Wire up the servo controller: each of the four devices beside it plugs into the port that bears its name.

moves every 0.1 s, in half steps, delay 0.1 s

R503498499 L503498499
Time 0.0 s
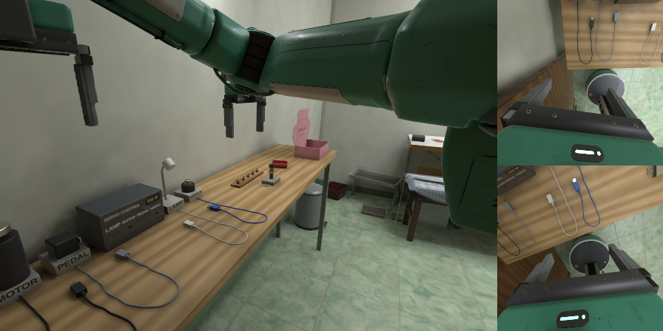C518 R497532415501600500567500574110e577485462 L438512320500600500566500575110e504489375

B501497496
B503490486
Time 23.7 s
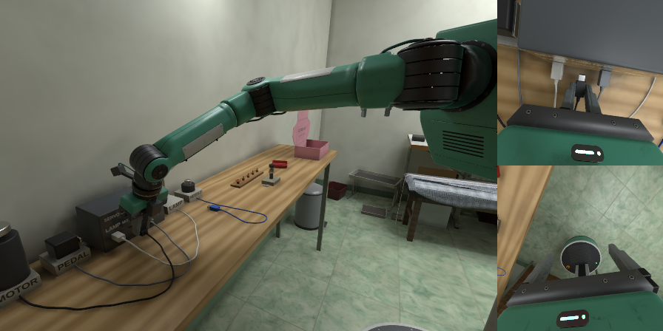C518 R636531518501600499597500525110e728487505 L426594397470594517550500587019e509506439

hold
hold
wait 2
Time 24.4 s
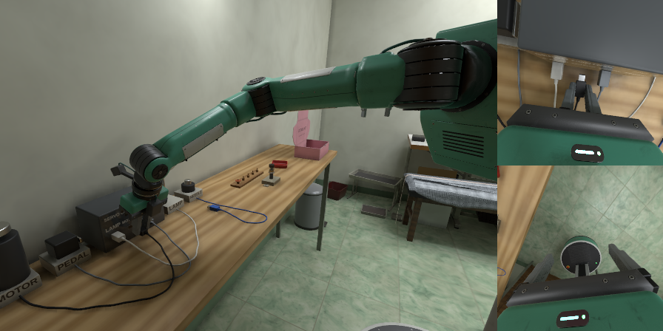C518 R636531519501600499597500525110e728487505 L426594397470594517550500587019e509506439

L481498507
L487498506
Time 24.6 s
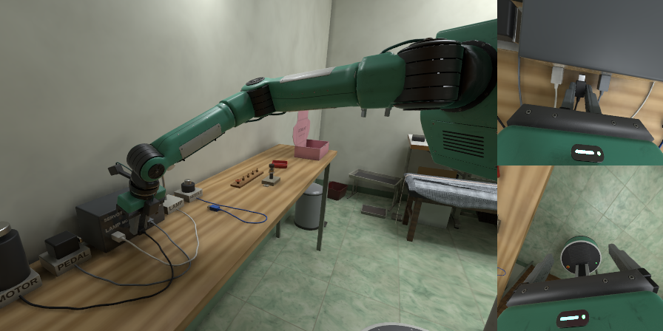C518 R636531519501600499597500525110e728487505 L423594398470594517550500587019e508506438

L488496507
L487496508
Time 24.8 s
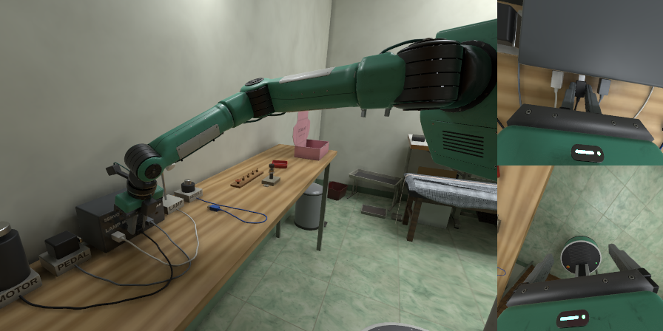C518 R636531518501600499597500525110e728487505 L422594398470594517550500587019e508507438

L482498509
L482498509
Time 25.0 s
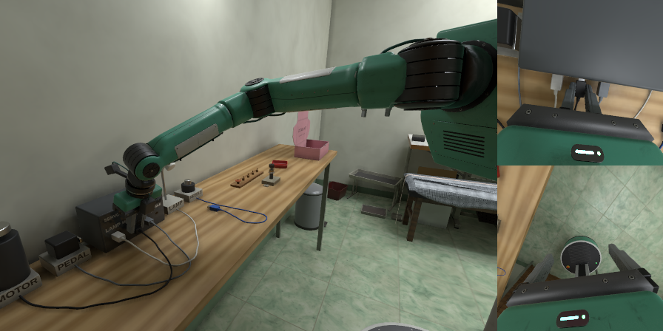C518 R637531518501600499597500525110e728487505 L421594399471594517550500587019e507507437

L479498510
L477498513
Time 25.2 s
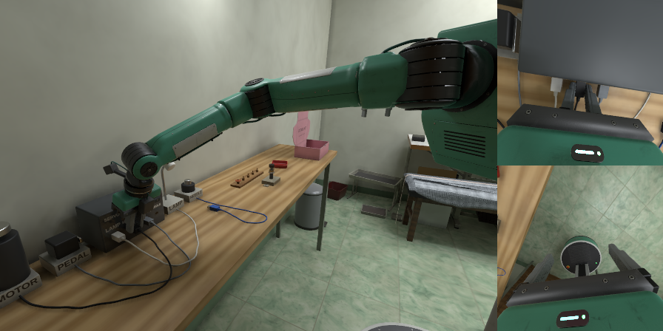C518 R637531518500600499597500525110e728487505 L420594399472595516550500587019e507507436

L479498510
hold
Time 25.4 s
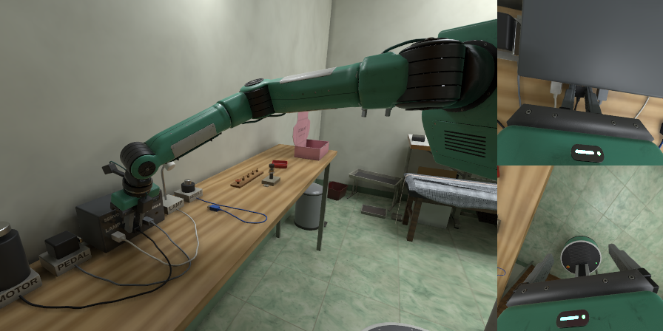C518 R637531518500600499597500525110e728487505 L419594400472595516550500587019e507508436

hold
L494498501
L502498497
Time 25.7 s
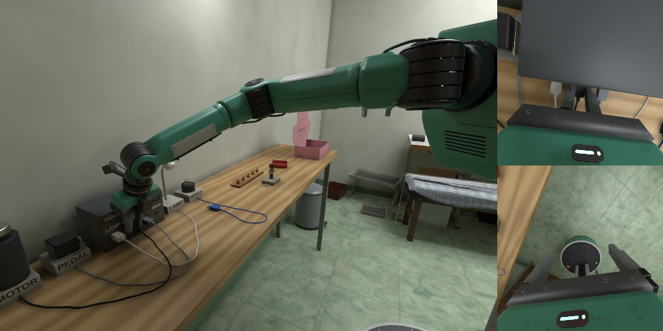C518 R637531518500600499597500525110e728487505 L419594400472595516550500587019e507508436

L505498496
hold
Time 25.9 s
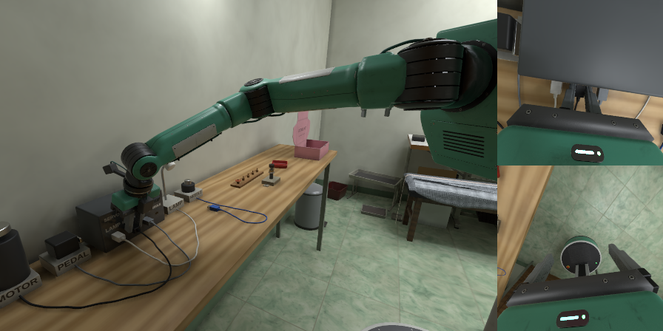C518 R636531519501600499597500524110e728487505 L419594400471594517550500587019e507507437

hold
hold
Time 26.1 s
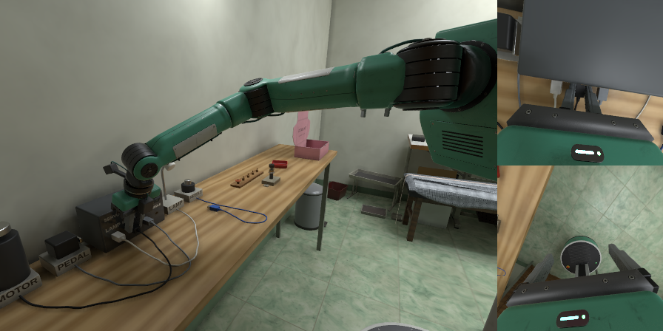C518 R636531519501600499597499525110e728487505 L419594400470594517550500587019e507507437

hold
hold
L505496496500500500521
